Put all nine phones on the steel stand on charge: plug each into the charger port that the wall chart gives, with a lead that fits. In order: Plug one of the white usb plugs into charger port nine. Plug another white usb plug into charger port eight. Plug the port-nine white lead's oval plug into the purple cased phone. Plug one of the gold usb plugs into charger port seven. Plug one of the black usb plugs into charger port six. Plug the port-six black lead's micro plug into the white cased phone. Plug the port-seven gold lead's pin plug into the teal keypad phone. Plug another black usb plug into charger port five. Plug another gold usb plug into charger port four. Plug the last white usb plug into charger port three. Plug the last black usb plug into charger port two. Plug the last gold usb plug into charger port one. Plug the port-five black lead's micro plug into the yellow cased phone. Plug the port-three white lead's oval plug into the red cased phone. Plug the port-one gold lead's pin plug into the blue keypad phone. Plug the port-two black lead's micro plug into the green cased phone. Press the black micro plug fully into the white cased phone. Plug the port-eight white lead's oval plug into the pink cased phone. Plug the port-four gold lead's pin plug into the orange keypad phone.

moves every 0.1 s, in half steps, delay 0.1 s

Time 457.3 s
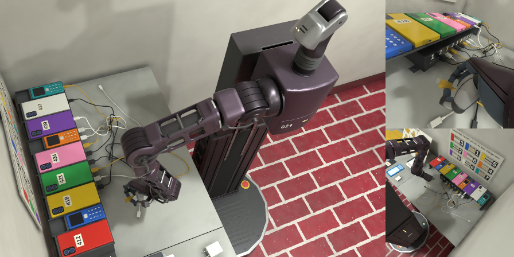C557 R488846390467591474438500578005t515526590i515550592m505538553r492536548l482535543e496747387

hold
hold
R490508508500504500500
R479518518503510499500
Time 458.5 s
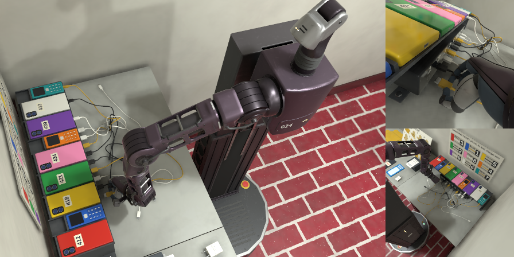C557 R470856398463592487461497592005t517526590i515550592m505538553r492536547l482535543e496752390

R493498496t500504498i500496498
R498498499
hold
hold
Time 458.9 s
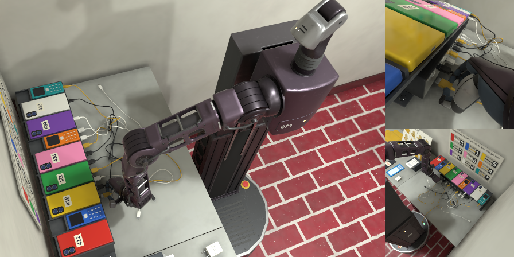C557 R469856397463592488462497592005t517526590i515550592m505538553r492536547l482535543e497752390

R500500500500492500500
R497500498501484498500
R495500497
R495498497
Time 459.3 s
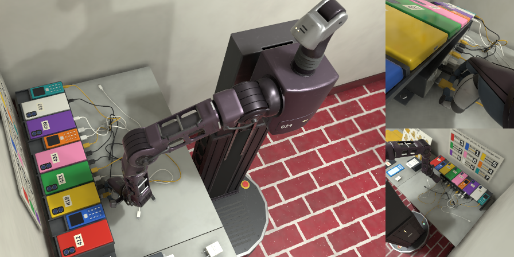C557 R468856397465593486456497590005t517526590i515550592m505538553r492536547l482535543e497752390

R495498497
R492498495t500505498
R490498494500502500500t500506498i501495498
R489500495t500508497i501494497
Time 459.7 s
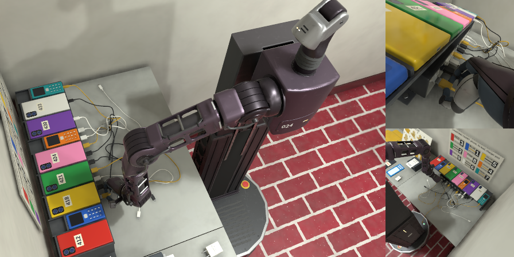C557 R467856397465593486456497590005t517526590i515550591m505538553r492536547l482535543e497752390

R490500496i501493497
Rt501510496i502492496
R494498499499500502500
hold
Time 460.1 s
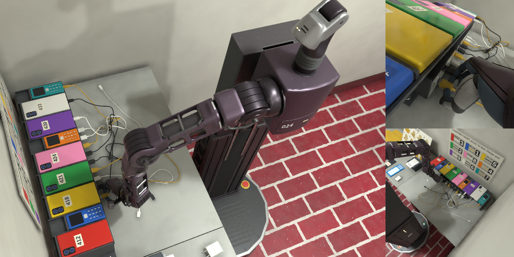C557 R467856396465593487457497590005t516526590i515550591m505538553r492536547l482535543e497752390

Ri501491496
R495500497t501512495i501490495
R493500496500500500500t503517491i503485491
R492500495500502500500t503519490i503483490
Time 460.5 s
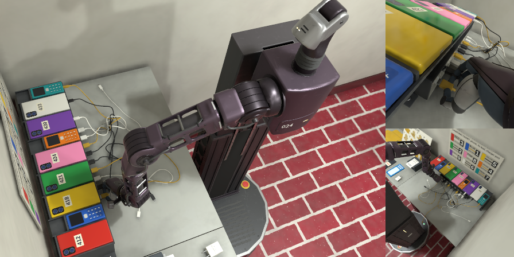C557 R466856396465593487457497590005t515526590i515550592m505538553r492536547l482535543e497752390

R490500494500504500500t504520489i504482489
R488500493
R488500493499502502500
R488500493499502502500
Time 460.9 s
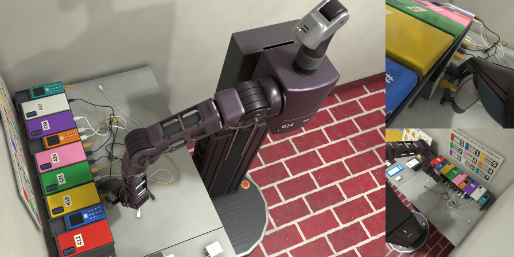C557 R466856396465593488459497591005t515526590i515550592m505538553r492536547l482535543e497752390

hold
hold
hold
R497498498t503516491i503485491
R503498499t501506497i501494497
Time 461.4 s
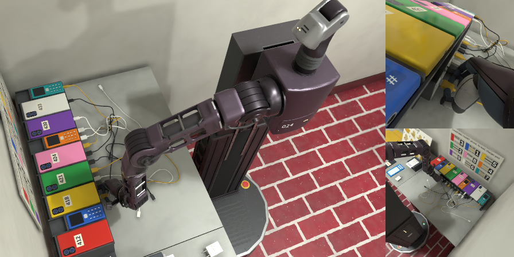C557 R466856396464593488460497591005t515526590i515550592m505538553r492536547l482535543e497753390

R504498498t500499500i500501500
Rt499497500i499503500
Rt499495500i499505500
R506498499
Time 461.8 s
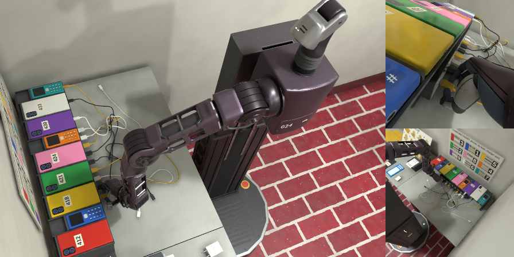C557 R466856396464593488460497591006t515525590i515552592m505538553r492536547l482535543e497752389

R510500504499500502500t500499500
R515502510496500502500
R518504516492500505500i500502500
R515504517491502506500
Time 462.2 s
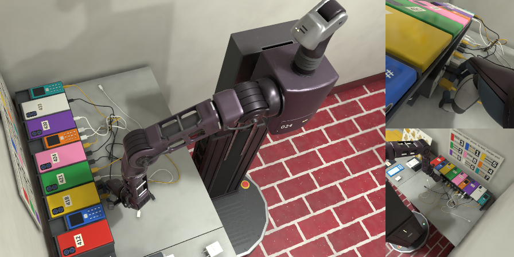C557 R467856396463592487460497591011t514522590i515554592m505538553r492536547l482535543e497752390

R509502508493502503500i500502500m500500502r500500501l500500501
R503500502497500501500i500501500m500499505r500498503
R503498499m500500505r500499502l501498502
Rm500499504l501498502
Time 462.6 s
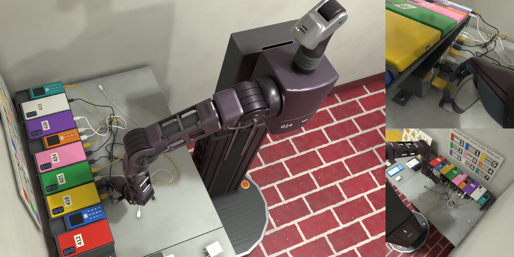C557 R469857398461591483460500592011t514523590i514556592m505537555r492536548l482535544e497753390

Rm500500503r500500502l500498502
Rt500505500i500495500m500500505r500499506l500500505
Rm500500504
Ri501495500r500499504
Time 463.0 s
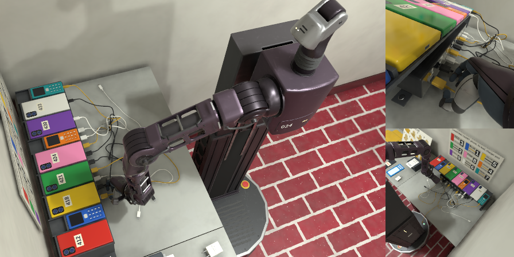C557 R469857398461590483460500592010t514524590i514556592m505537560r492535551l482532547e497753390

Ri501494499
Ri501495500
Rt500496500i500495500
Ri500495500
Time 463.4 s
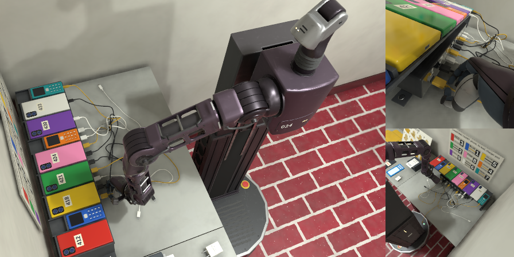C557 R469857398461590483460500592002t514528590i516549592m505536562r492534555l482533550e497753390

Ri500495499
Rt500502500i500499499
Rt501506499i501497498m500500498r500500499l500500499
Rt500505500i500498500m500501500r499500500l500499500
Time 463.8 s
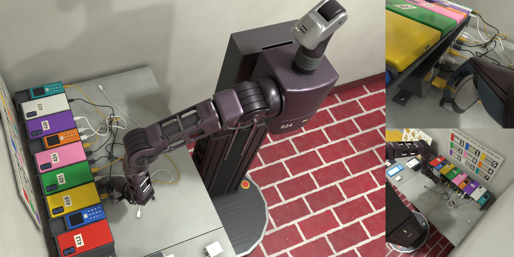C557 R469857398461590483460500592003t514524590i516544591m505536562r492534555l482533550e497753390

Rt500505500m500500501
Rt500501500i500500501m500500501l500500501
Rt501505498i501496498m500500499r500500499l500501499
Rt501508496i502493495m500500497r501500497l501500498
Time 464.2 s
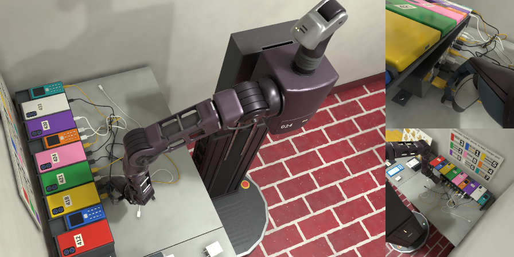C557 R469857398461590483460500592000t514529591i516543592m505537563r491534555l482532550e497753390

Rt501509496i502491495l501500498
R499498497t501509496m500500497l501500498
R496498495m500500497r500500498l501500498
R493498493t501509496i502492495r500500498
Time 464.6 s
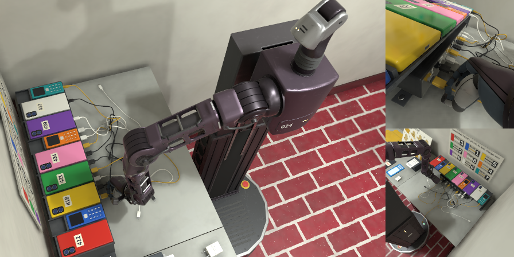C557 R469857398461591483460500592000t515530590i516542591m505537559r492534553l483533548e497753390

R489496491m500500497r500500498l500500498
R487496490502500501500r500500498l500500498
R483498489
R481498488m500500498r500500498l500501498
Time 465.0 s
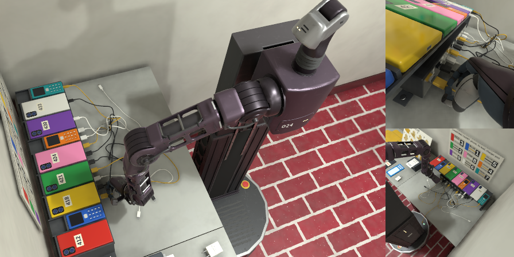C557 R469857397462591483460500592000t514530590i516542591m506537556r492533550l483533545e497753390

R481498488
hold
R486498489m500501498r499501499l500501499
hold
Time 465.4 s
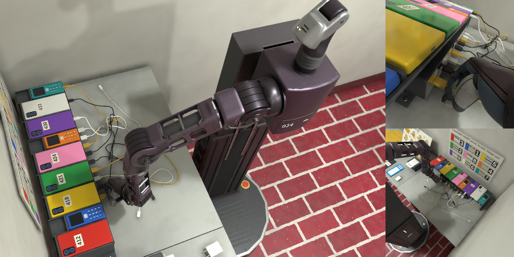C557 R468857397461591484460500592000t514530590i516543591m506537554r492533549l482534544e497753390

hold
R493498496
R500498500t501506497i501496497m500500502r500500501l500500501
R503498499t501500499i500504499m500499504r500500503l500499503
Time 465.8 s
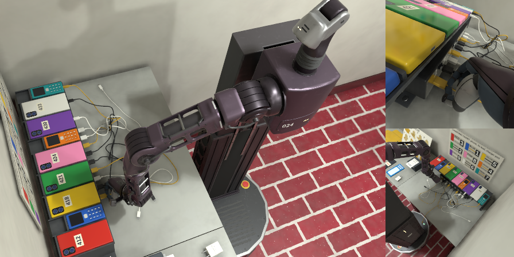C557 R468857397461591483460500592000t514531590i516543591m506538553r491534548l482535543e497753390

R503498499t501496500i499509500m500498507r500500507l500499504
Rt500495501i498510501m500499507
Rt500495501i498509501r500500504
R506494501t500496501i499504501m500501503r500500502l500500501
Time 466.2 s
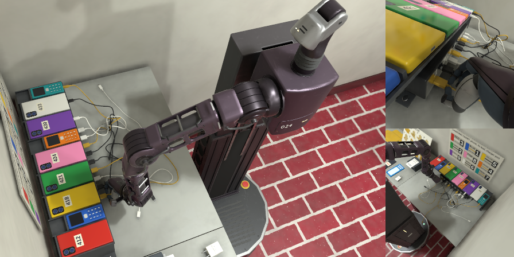C557 R468857397461591483460500592002t515528590i515550591m506536559r491534554l482534547e497753390

R511492505i500501500l500500501
R521486508t500500501i500499500l500500501
R530480512t500501500l500500501
R540466515i500499500l500500501
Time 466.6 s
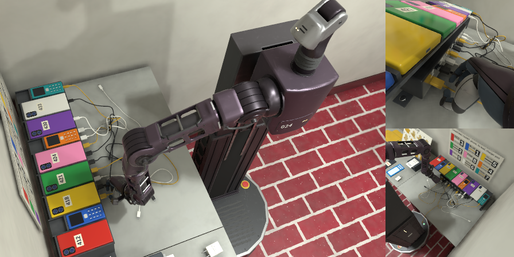C557 R470855398461591483460500592008t514525591i515554592m506537562r491534555l482534548e496751390

R545458519
R538460514
R527468510l501500501
R513480506
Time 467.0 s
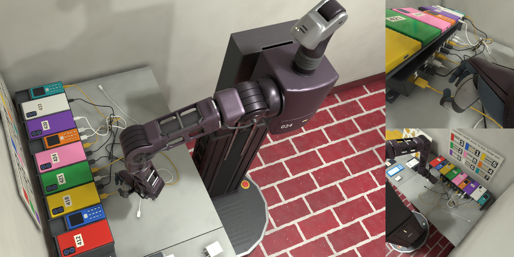C557 R477848401461590483460500592007t515526591i515553592m506537562r491534556l481534549e495745388

hold
Rl500499501
R503500499
hold
hold
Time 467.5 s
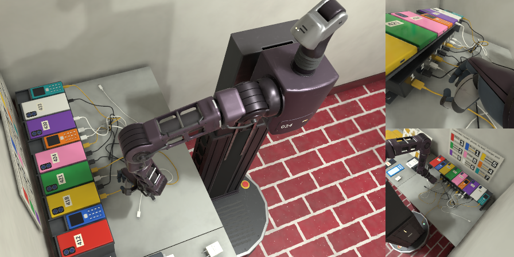C557 R479846402461591483460500592006t515526591i515553592m506537562r491534556l482533550e494743388

R509494524500496500500t500496500i500503500
R516490550500490500500
R519488580500486500500
R515490597500484500500
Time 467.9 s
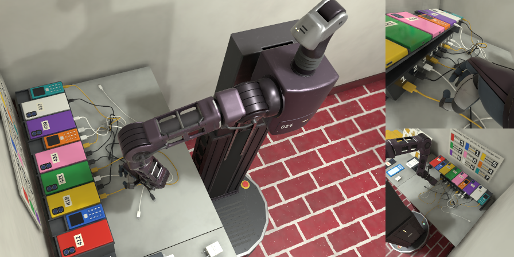C557 R481844409462591482456500590011t514523591i515556592m506537562r491534556l482533550e494743389

R510490605500484500500
R505492602498486499500
R501494593500490500500
R500496580500494500500
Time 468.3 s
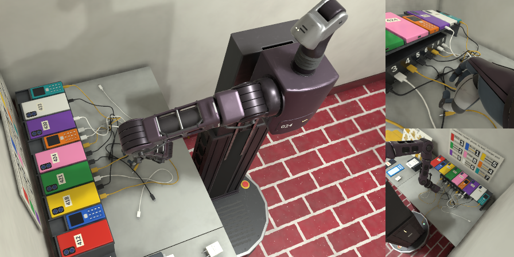C557 R482843430464591477447501585012t515522591i515556592m506537562r491534556l482533550e493746395

R498496560
R498496541
R499496521
R501498506
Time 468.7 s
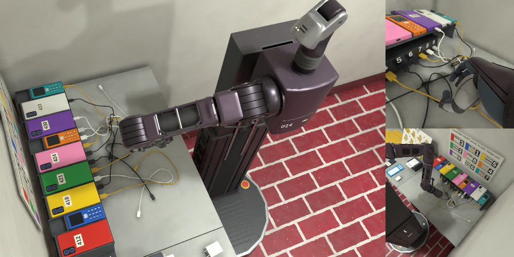C557 R481842441465591476445501584012t515522591i515556592m506537562r491534556l482533550e493750400

hold
hold
hold
B500501500
B499509498
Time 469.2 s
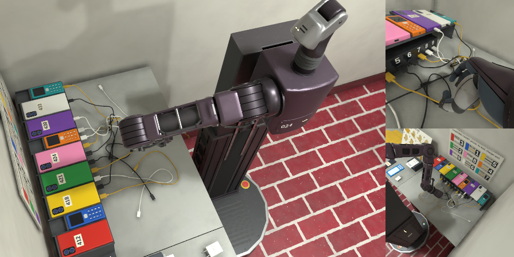C557 R481842441465591476445500584012t515522591i515556592m506537562r491534556l482533550e493750401

B498522495
B496537492
B495549489
B494555488
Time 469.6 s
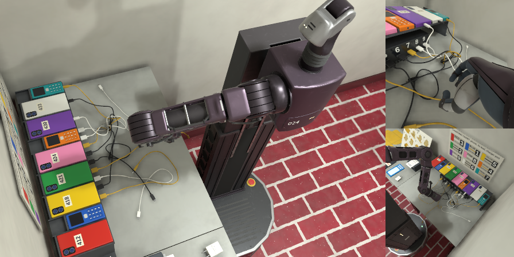C557 R491842449465591477447500585012t515522591i515556592m506537562r491534556l482533550e500750406

B494556488
B495550489
B496541490
B497528493
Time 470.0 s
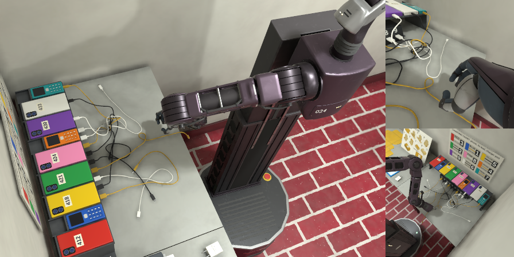C557 R513842464463590478450500586012t515522591i515556592m506537562r491534556l482533550e520750421

B498512497
hold
hold
hold
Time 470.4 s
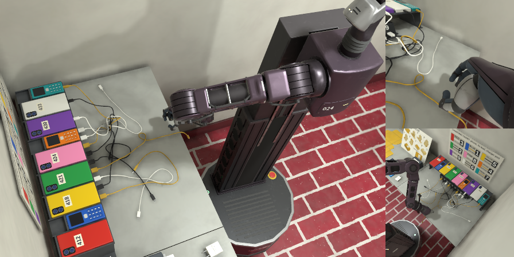C557 R517842467463591479451500587012t515522591i515556592m506537562r491534556l482533550e526750425

hold
hold
hold
hold
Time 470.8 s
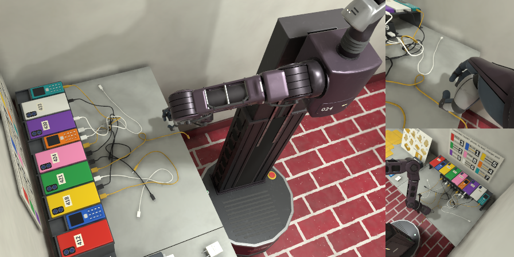C557 R517842467463591479451500587012t515522591i515556592m506537562r491534556l482533550e526750425

hold
hold
hold
R500498487500492500500i500501500
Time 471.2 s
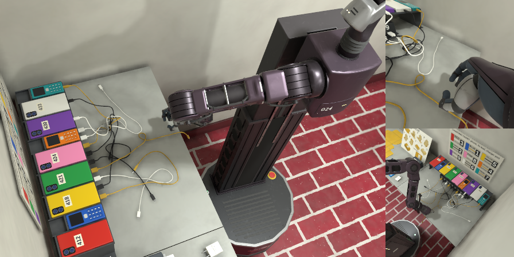C557 R517842467463591479451500587012t515522591i515556592m506537562r491534556l482533550e526750425

R496500473500482500500
R493500462500472500500
R492498459500466500500
R492498457500462500500
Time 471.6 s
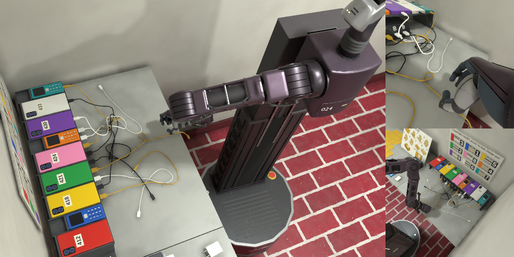C557 R516842461467591474439501579012t515522591i515557592m506537562r491534556l482533550e526750424

R492498457499462502500
R492498457499462502500
R493500458500462500500
R493500458500462500500
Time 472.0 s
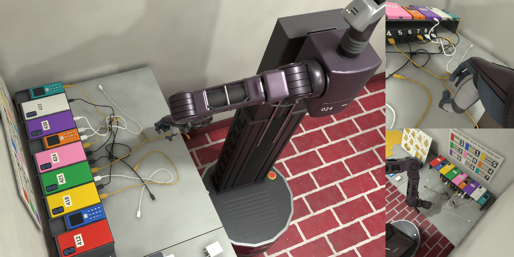C557 R514842452475591466420500559012t515522591i515557592m506537562r491534556l482533550e526750424

R492498457499462502500
R492498457499464502500
R492498457500462500500
R493500458500462500500
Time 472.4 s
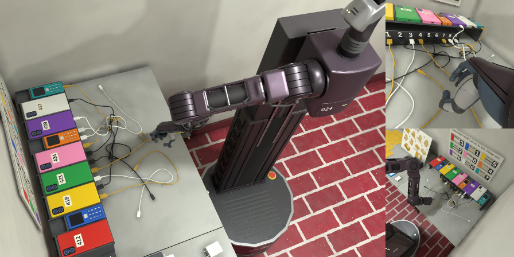C557 R512842443485590460407500536012t515522591i515557592m506537562r491534556l482533550e526749423

R492500457500462500500
R492500457500462500500
R492498457500462500500
R493498458500464500500
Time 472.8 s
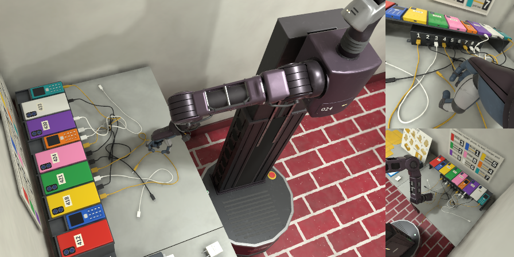C557 R510843434496591458400500509012t515522591i515557592m506537562r491534556l482533550e526748422

R492500457500464500500
R490500456500462500500
R492500455500462500500
R491500454499462502500
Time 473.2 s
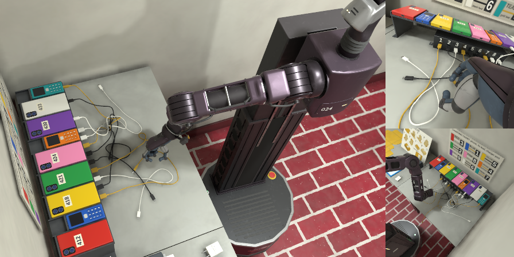C557 R508843425508591459402500483012t515522591i515557592m506537562r491534556l482533550e525746420

R491500454499462502500
R491500454500462500500
R492502455500464500500
R493502458500468500500
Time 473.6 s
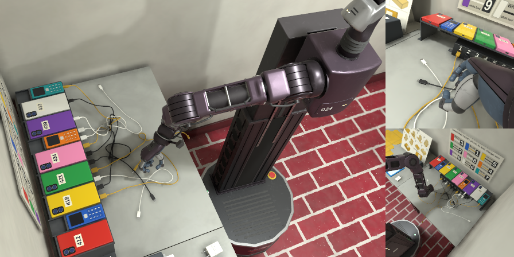C557 R506843416518591462410500457012t515522591i515557592m506537562r491534556l482533550e525745419

R493502462500472500500
R495502468500480500500
R496502473500490500500
R498500483
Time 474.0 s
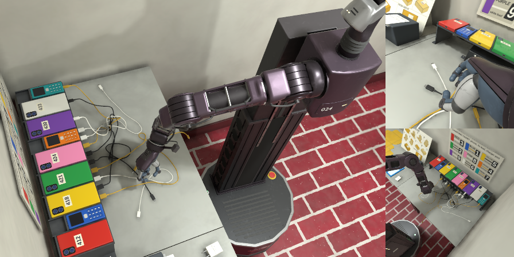C557 R505844409525591466419500442012t515522591i515557592m506537562r491534556l482533550e525745418

hold
hold
hold
R508510486t500502499i500498499
R513522471499502502500t500505498i500495498m500500499r500500498l501500498
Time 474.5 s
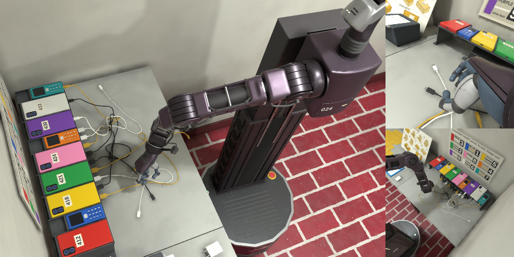C557 R504844407525590466419500441012t515522591i515557592m506537562r491534556l482533550e525745418

R515538463499506502500t500502499i500498499m499500500r500500499l500500499
R516552466502506501500t500504499i500496499m500500499r500500499l500500499
R512554477502506501500t500498501i500501501m500500501r500500501l500500501
R508548486t500501500i500498500m500499500
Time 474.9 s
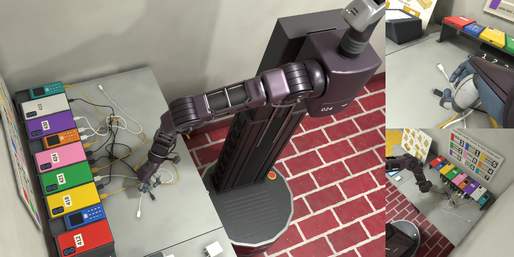C557 R507852401524591465418500443007t515525589i515554590m505537562r492534554l482533549e527750418

R504536493t500498501i500502501m500500501
R504528497
R503520499
R503512499
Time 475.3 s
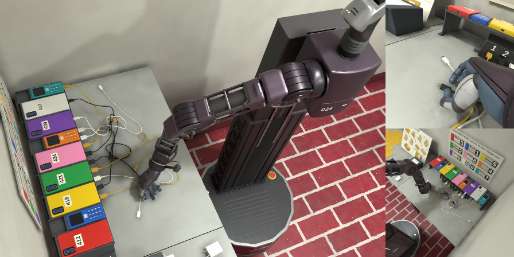C557 R507860399523591465417500445008t515525590i515554591m505537562r492534555l482533550e530758420

hold
R503500499
R503500499
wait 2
Rt500505500i500495500
hold
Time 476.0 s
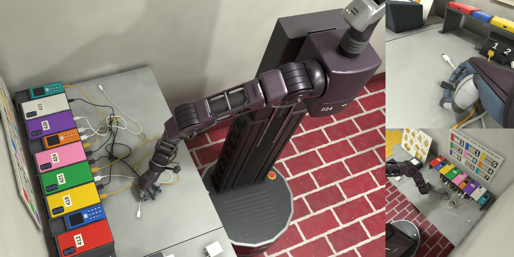C557 R507862399523591465417500445009t515524590i515555591m505537562r492534555l482533550e531760421

hold
Ri501495500
Rt499496500i500497500
Rt500501499i501496498m500500499r500500499l500500499
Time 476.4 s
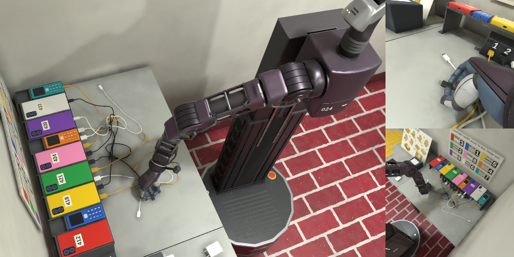C557 R507862399523591465417500445002t515528590i515550592m505537562r492534555l482533550e531760421

Rt500506496i501493495m500500497r500500497l501500498
Rt501512494i502491494
R503496499t501509496i501493496m500500497l501500498
R503488499t501506498i501495498m500500497r500500498l501500498
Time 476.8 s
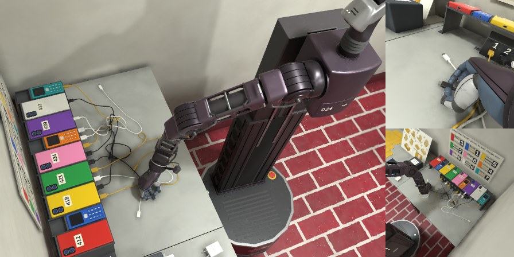C557 R507862399523591465417500445002t515528589i515548591m506537560r492534553l482533548e531760421

R501476498t501505499i501496499r500500498
R501466498m500500497r500500498l500500498
R503456499r500500498l500500498
R503446499t500505498i500494497m500500498r500500498
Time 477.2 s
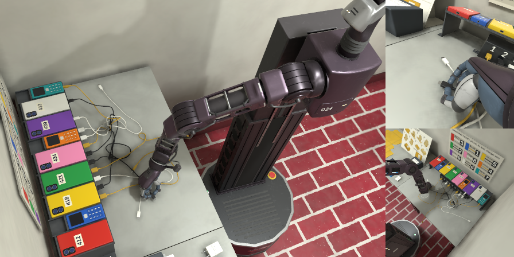C557 R507858399523591465417499445002t515528590i516549592m506537557r492534551l483533546e529756420

R503442499t501506498i501493497m500500498r500500498l500501498
R503442499t500507497i501492496m500500498r500501498
R503456499t501509496i502491495
R503478499t501510495i502490494m500501498l500501499
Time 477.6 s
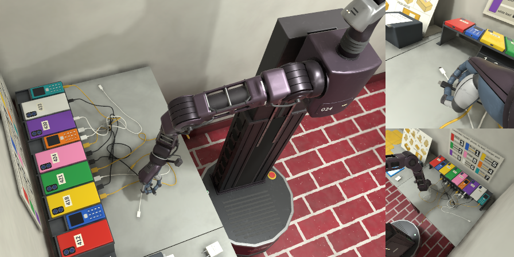C557 R507847399522591465416499445001t515528590i515548592m506537554r492534549l482533544e526744416

Rt501509496i502491495r500501499
R503500499499500497500t501506498i501494497
Rl500501499
Rr499501499
